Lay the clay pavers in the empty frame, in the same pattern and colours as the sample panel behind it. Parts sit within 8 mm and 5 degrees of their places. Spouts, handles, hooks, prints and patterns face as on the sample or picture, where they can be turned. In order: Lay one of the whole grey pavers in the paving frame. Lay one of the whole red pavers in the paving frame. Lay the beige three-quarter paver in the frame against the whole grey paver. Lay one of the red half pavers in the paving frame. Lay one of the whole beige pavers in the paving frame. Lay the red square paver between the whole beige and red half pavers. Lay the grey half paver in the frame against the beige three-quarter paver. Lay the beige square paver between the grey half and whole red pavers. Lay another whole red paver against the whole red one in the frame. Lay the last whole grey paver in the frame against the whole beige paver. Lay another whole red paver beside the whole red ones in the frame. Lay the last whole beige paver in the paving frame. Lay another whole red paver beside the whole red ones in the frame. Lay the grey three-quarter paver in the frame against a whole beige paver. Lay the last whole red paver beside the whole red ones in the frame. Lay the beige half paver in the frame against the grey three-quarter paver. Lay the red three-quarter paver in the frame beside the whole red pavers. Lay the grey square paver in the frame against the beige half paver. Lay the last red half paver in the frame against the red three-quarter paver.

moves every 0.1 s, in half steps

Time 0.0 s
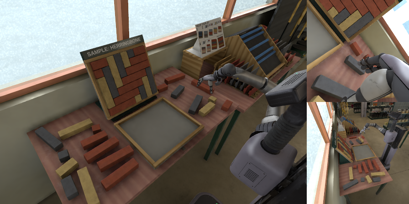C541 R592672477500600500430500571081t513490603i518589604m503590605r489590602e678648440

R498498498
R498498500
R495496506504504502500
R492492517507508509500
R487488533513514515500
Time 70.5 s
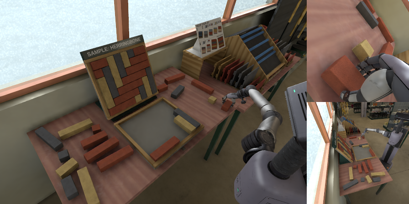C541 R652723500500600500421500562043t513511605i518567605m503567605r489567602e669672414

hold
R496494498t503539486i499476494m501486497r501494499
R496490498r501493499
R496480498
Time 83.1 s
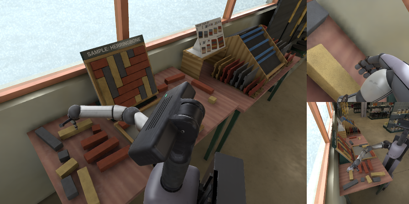C541 R395716432500600500440500580059t513503604i518576606m503573605r489574603e485666405

R502544498t500517500i499490500m500497500
R500532498t500505500i500498500m500498500
R500522498t500499500m500499500
Rt500495500
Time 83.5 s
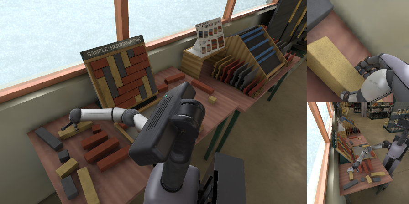C541 R395722432500600500440500580048t513510605i518570606m503572606r489574603e484668404

Rt500495500
Rt500498500
R502498496
hold
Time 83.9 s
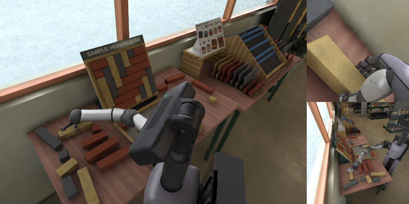C541 R395723432500600500440500580054t513506605i518572606m503572605r489574603e484668403

hold
Rt500504500i500496500m500496500r500497500
Rt500505500m500495500r500496500
Ri500496500m500495500r500496500
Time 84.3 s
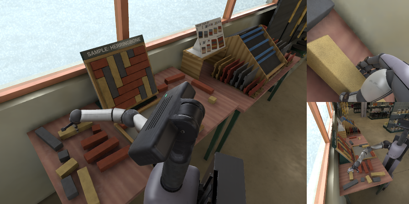C541 R395723432500600500440500580049t513508605i518570606m503569606r489571603e484668404

Rt500504500i500495500m500498500r500495500
Rt500499500i499500500m500499500r500494500
Rt501514498i499493499m500495499r500494500
Rt502529493i499484497m500491497r500496499
Rt503540487i500478495m500488497r500494499
hold
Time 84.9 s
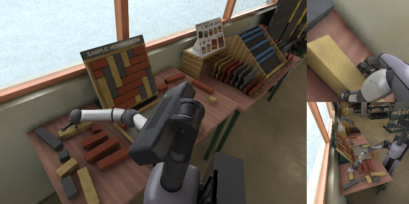C541 R395724432500600500440500580043t513511604i517567605m503567605r489567603e484669404

R500492498t503539486i500477495m500486497
R500488498
R500478498
R502466498
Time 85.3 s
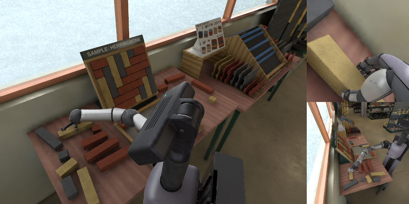C541 R395723432500600500440500580042t514512605i518567605m503567605r489567603e484668404

R502448498
R502432496e505478509
R505414494500496500500e509474511
R509406493500490500500
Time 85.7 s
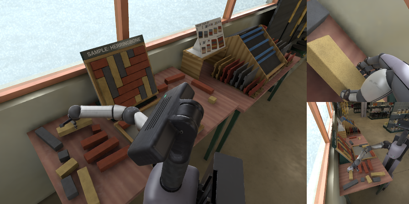C541 R395714432500600500439500579042t514512605i518567605m503567605r489567603e485665405

R515410487500480500500
R524422482500472500500
R534442479500462500500t501539486m501486496r501494499
R543458476500456500500
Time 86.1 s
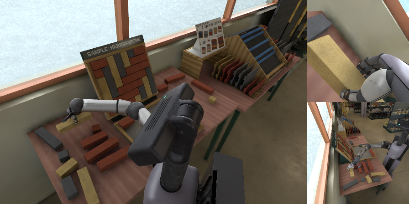C541 R398704430500600500428500569042t514512605i518567605m503567605r489567603e490661410

R553472475500450500500
R561482474500450500500
R567488473500448500500
R573490473500448500500
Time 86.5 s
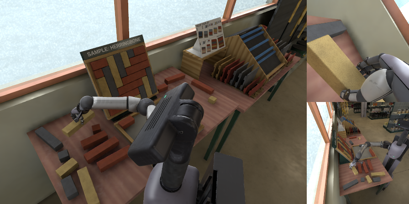C541 R407702426500600500412500547042t514512605i518567605m503567605r490567602e502660416

R579492472500448500500
R587492473500448500500t500539486e594506526
R595492473500450500500e600508522
R601490474500450500500
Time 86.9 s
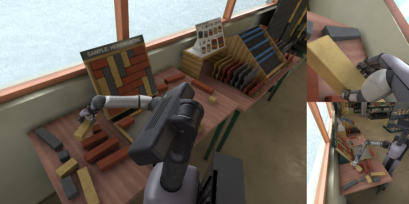C541 R420702423500600500402500521042t513512605i518567605m503567605r490567602e516661421

R607490475500450500500
R613490473500448500500
R619492472500448500500
R625492473500448500500
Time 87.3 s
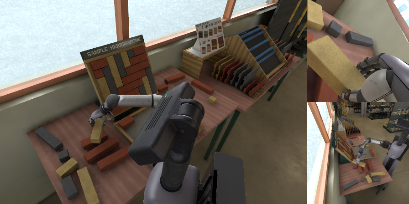C541 R437702419500600501400500493042t513512605i518567605m503567605r490567602e533660422

R634492471500448500500
R640492472498448500500
R646492473498450500500
R648492473498450498500
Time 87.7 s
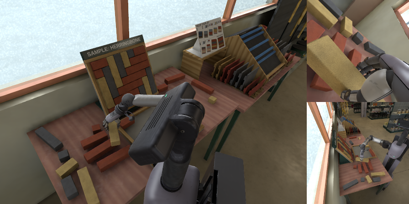C541 R459702415499600501406500466042t513512605i518567605m503567605r490567602e552658419

R648492473500452498500
R648494473500454498500
R641494476498458498500
R631494479498462500500
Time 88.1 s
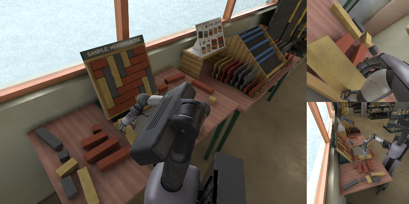C541 R479702412500600501415500447042t513512605i518567605m503567605r490567602e569656410

R610494481498468498500e570496445
R588494485498474500500e553494453
R560494488498482498500e535492467
R537494494e520496480
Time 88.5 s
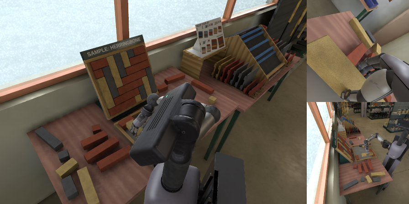C541 R495702410499600500425500434042t513512605i518567605m503567605r490567602e579656402

R519494496e509502491
Re507502495
hold
hold
hold
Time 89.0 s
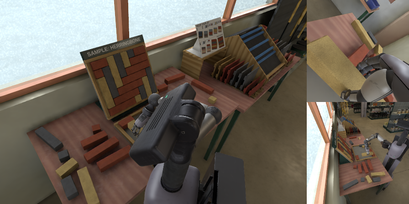C541 R496702409500600500426500433042t513512605i518567605m503567605r490567602e581656401

hold
R500500502500498498500
R500512504498496498500
R500534504
R500554502
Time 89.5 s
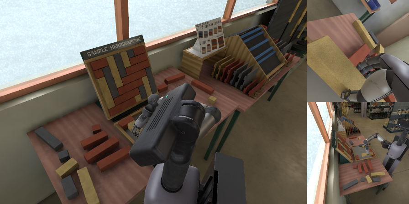C541 R496704410501600499427500432042t513512605i518567605m503567605r490567602e580656402

R500564500
R500562498
R500552498
R500542496
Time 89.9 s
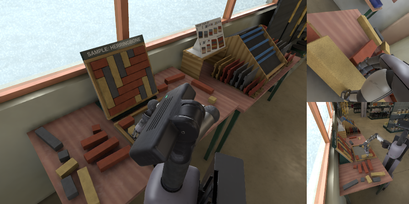C541 R497715410501600499427500432042t513512605i518567605m503567605r490567602e579657403

R499528492
R499516488
R497510488
R499506490
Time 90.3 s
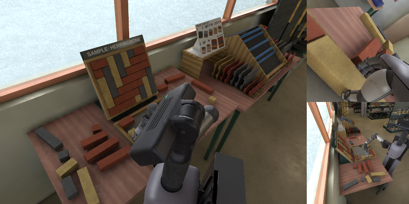C541 R497720409501600499427500432042t513512605i518567605m503567605r490567602e578657403

hold
hold
hold
R498502498t500530492i500482497m500490498r500495499
Rt500511499i500494500m500496500r500498500
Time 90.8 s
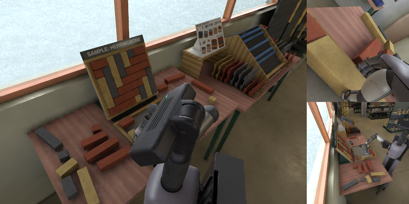C541 R496720409501600499427500432042t513512605i518567605m503567605r490567602e578657404

Rt500499500i500501500m500501500r500501500
R500502498t500498500i500502500m500502500r500502500
Rt500498500i500504500m500504500r500504500
Rt500497499i500504500m500505500r500505500
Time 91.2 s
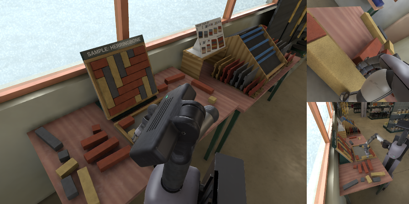C541 R496721409501600499427500432047t513509605i518568606m503568605r489569602e578657404

R500494498t500488499i500513499m500514500r500511500
R498484498t500486499i500518499m500521499r500513500
R498468498t500490500i500514499m500521498r500509500
R496452500i500503500m500506500
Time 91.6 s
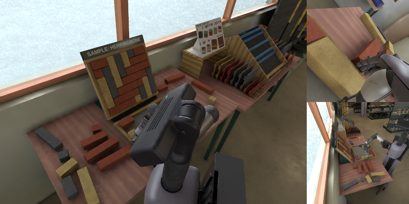C541 R496719409501600499427500432078t513496604i518586605m503588605r489582603e578657403

R487448505500502500500i500496500m500495500
R473450511500504500500t500501500m500492501
R449458525500508500500
R424464536500510500500
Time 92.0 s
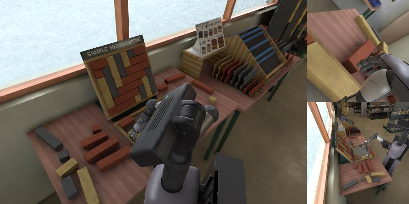C541 R494712410501600499426500432074t513496604i518582605m503584605r489582603e577657404

R399474546500514500500
R380482552502516500500
R366490553502518500500
R360494552502518500500
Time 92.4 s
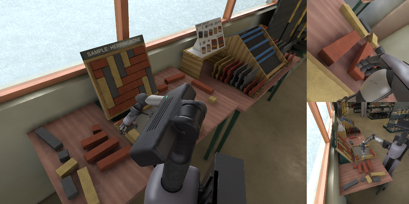C541 R477708418501600499421500439073t513497604i518582605m503583605r489583603e563658414

R357498546502520502500
R355498544502520502500
R355500538502520502500
R356502534502518502500
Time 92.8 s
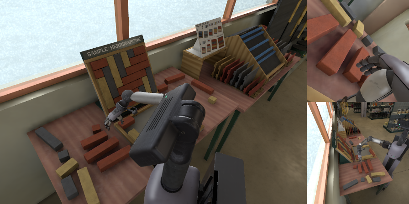C541 R455708426501600499415500447073t513497604i518582605m503583605r489583603e544660421

R362506528504518502500
R371510523502516500500
R392512517502514500500
R412512511502512500500e415512489
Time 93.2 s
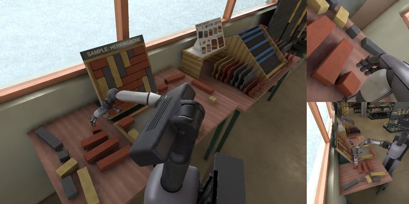C541 R434709430501600499411500455073t513497604i518582605m503583605r489583603e524660422

R441510506
R466508503
R484506500
hold
